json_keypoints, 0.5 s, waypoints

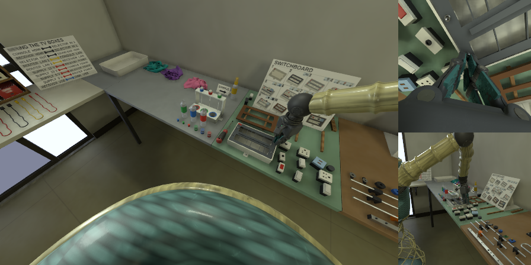R 625 -240 58, 7 -11 -99, 86 52 0, 8. Base. Camera 122 23 602, 60 20 -77, 31 -95 0
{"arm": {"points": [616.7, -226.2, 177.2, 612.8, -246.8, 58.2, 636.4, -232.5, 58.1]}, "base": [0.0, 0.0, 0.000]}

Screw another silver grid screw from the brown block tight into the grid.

{"arm": {"points": [612.9, -226.1, 175.8, 598.4, -238.0, 56.9, 617.3, -244.6, 56.9]}}
